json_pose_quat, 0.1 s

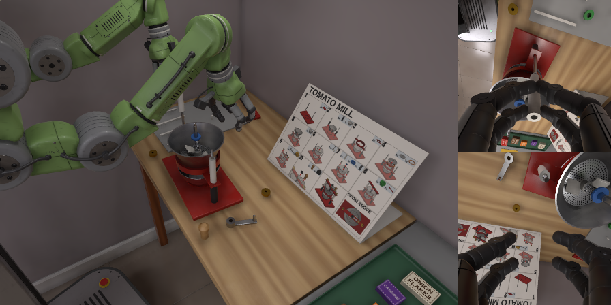R 524 -303 302, 31 0 -95, 0 100 0, 44, tips 19 -30 146, 18 30 146, -18 30 146, -18 -30 146. L 533 -48 293, 0 -26 -97, 100 0 0, 0, tips 19 7 143, 18 -5 142, -18 -14 146, -18 13 146. Base. Camera 2 -785 794, 55 53 -65, 69 -72 0
{"right": {"position": [0.524, -0.303, 0.302], "rotation": [0.157, 0.002, 0.988, 0.001], "gripper": 0.044, "thumb": [0.019, -0.030, 0.146], "index": [0.018, 0.030, 0.146], "middle": [-0.018, 0.030, 0.146], "ring": [-0.018, -0.030, 0.146]}, "left": {"position": [0.533, -0.048, 0.293], "rotation": [0.091, 0.701, 0.701, -0.091], "gripper": 0.000, "thumb": [0.019, 0.007, 0.143], "index": [0.018, -0.005, 0.142], "middle": [-0.018, -0.014, 0.146], "ring": [-0.018, 0.013, 0.146]}, "base": [0.000, 0.000, 0.000]}

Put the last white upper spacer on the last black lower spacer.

{"right": {"position": [0.523, -0.303, 0.302]}, "left": {"position": [0.533, -0.048, 0.287], "thumb": [0.019, 0.000, 0.140], "index": [0.018, 0.004, 0.138], "middle": [-0.018, 0.006, 0.136], "ring": [-0.018, -0.006, 0.136]}}
